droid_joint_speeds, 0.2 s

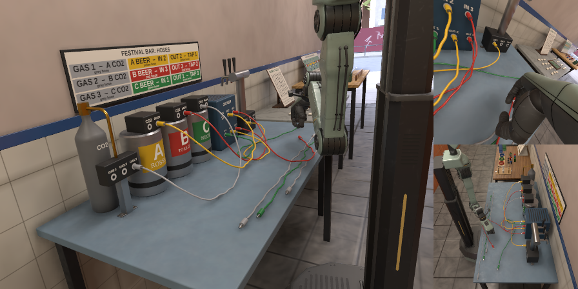R joints 77 0 130 9 -99 -5, 228 -396 899, 4 11 -99, 39 -92 -9, 11, tips 22 34 129, 23 76 130, 8 52 89, -13 49 79. Torso joints 639. Base. Camera 130 1064 1309, 32 -90 -31, -95 -31 -9

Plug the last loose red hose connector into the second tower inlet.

[-0.15, -0.08, -0.05, -0.49, 0.22, 0.95, 0.90, 0.002, 0.005, 0.008, -0.005, 0.026, 0.010, 0.000, 0.005, 0.010, 0.002, -0.007, 0.003, 0.000, 0.000, 0.000, 0.00]
